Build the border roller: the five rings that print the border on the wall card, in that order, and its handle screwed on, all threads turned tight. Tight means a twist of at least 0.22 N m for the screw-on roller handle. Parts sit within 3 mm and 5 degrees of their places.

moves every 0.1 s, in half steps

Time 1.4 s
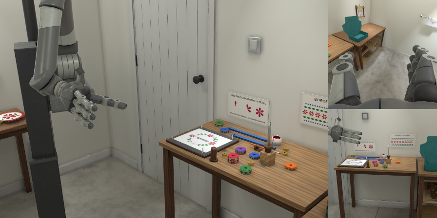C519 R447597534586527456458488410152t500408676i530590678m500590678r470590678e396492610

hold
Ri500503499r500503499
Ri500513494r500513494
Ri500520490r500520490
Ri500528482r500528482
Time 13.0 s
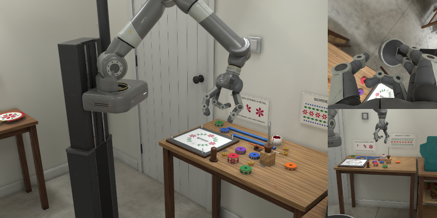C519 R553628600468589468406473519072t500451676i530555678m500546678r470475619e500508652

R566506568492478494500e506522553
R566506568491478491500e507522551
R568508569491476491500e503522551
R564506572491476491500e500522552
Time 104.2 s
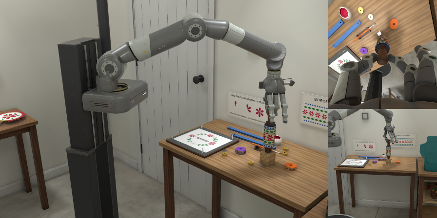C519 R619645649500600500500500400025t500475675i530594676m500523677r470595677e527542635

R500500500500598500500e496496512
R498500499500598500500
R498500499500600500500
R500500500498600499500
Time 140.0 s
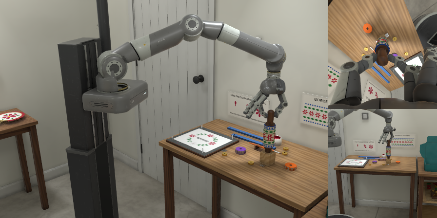C519 R619647649500600500400500497025t500475675i530612667m500523678r470610668e526546658

R500498500500524500500i500492505r500493505
R500498500500526500500i500492505r500493504
R500498500500526500500i500492505r500496502
R499500502501518498500i500492504r500500499
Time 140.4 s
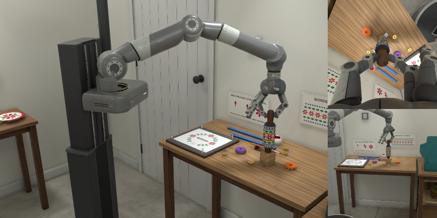C519 R619647648500600500401500513025t500475675i530604672m500523678r470603673e526547659

R501500503501510498500r500498501
R501498503500508500500i500496502r500495503
R501500503500508500500i500496502r500494503
R501500503500508500500
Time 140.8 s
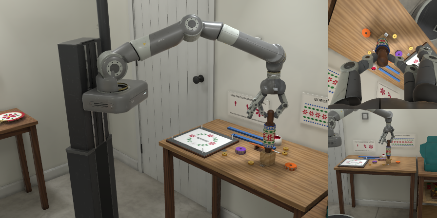C519 R619647648500600500402500519024t500476675i530597675m500523678r470600674e526546659

R500498504500508500500
Rr500497501
hold
hold
R500500500500500500500
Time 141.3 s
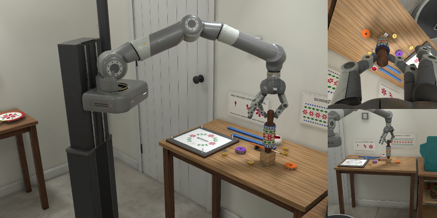C519 R619647648500600499402500522024t500475675i530595676m500523678r470596676e526547659

hold
hold
hold
R500500500500500500500
hold
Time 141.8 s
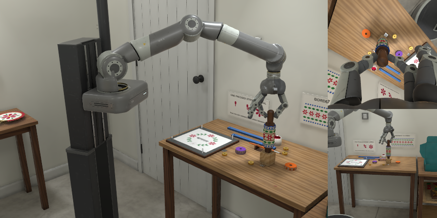C519 R619647648500600499402500520024t500476675i530595676m500523678r470596676e526547659

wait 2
R501500503t500520492m500468485r500499500
R502500505503504499500t500509497m500485495
Rt500499500m500500501r500501500
Rt500498500m500501500r500501500
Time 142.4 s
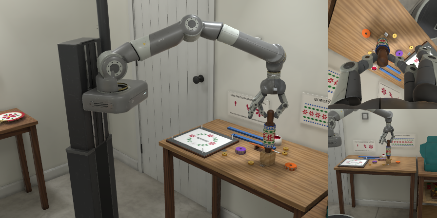C519 R619647648500600500402500522027t500474675i530595676m500525679r470596676e526546659

R500500504500500500500t500497500m500502500
R499498502t500496500m500503499
R500484500t500490500i500511494m500510499r500511494
R499466497t500481500i500517491m500518500r500517490
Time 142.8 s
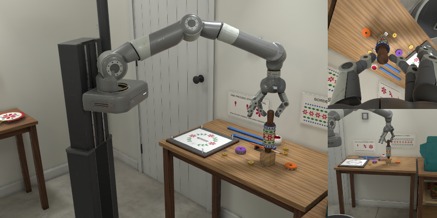C519 R619645649500600500402500522035t500470675i530597676m500529678r470598675e525546659

R496440498500502500500t500482500i500523486m500517500r500522486
R488424498i500516489r500518488
R463428497t500494500i500510492r500512491
R441444496i500507493r500507495
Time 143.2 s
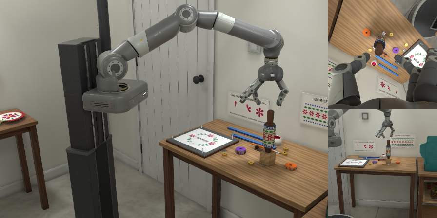C519 R613630648500600500403500523068t500453675i530619661m500545678r470622659e520536660

R445464496i500506495
R462480498r500503497
R483492498
hold
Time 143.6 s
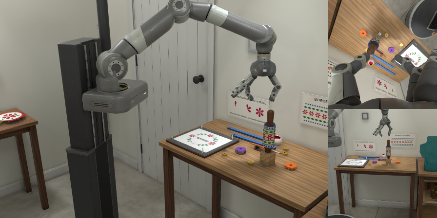C519 R606625648500600500403500523069t500453676i530625657m500545678r470624657e513526662

hold
hold
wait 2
R498500499
hold
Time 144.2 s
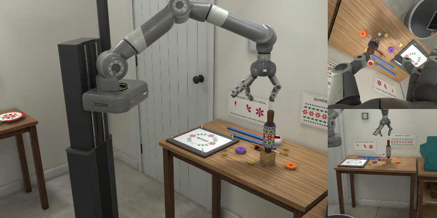C519 R606625648500600500403500523069t500453676i530625657m500545678r470625657e513526662

hold
hold
hold
hold
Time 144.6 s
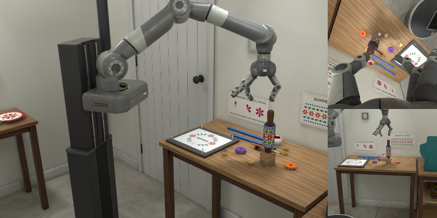C519 R606625648500600500403500523069t500453676i530625657m500545678r470625657e513526662

hold
hold
hold
hold
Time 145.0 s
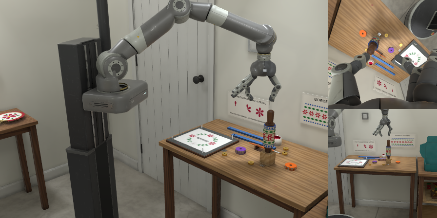C519 R606625648500600500403500523069t500453676i530625657m500545678r470625657e513526662

done
